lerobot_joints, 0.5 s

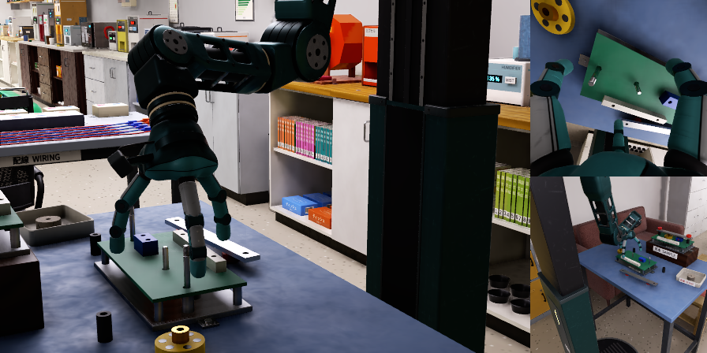R joints -23 9 89 36 -81 115, 412 205 919, 0 0 -100, -5 -100 0, 145, tips 0 -79 153, 71 41 152, -70 40 152. Torso joints 843. Base. Camera 681 1061 1202, -40 -89 -21, -91 41 -1
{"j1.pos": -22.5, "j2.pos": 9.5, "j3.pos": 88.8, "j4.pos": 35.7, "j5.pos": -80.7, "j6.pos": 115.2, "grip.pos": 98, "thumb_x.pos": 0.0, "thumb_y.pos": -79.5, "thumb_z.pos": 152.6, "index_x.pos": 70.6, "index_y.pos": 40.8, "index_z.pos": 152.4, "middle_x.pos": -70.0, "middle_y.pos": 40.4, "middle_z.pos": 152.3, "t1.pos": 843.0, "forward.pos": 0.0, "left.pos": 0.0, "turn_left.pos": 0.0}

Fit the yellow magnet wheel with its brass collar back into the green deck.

{"j1.pos": -31.1, "j2.pos": 16.0, "j3.pos": 85.0, "j4.pos": 27.2, "j5.pos": -71.8, "j6.pos": 135.3, "grip.pos": 74, "thumb_x.pos": 0.0, "thumb_y.pos": -67.9, "thumb_z.pos": 152.7, "index_x.pos": 50.8, "index_y.pos": 29.1, "index_z.pos": 152.6, "middle_x.pos": -50.7, "middle_y.pos": 29.0, "middle_z.pos": 152.5, "t1.pos": 843.0, "forward.pos": 0.1, "left.pos": 0.0, "turn_left.pos": 0.0}
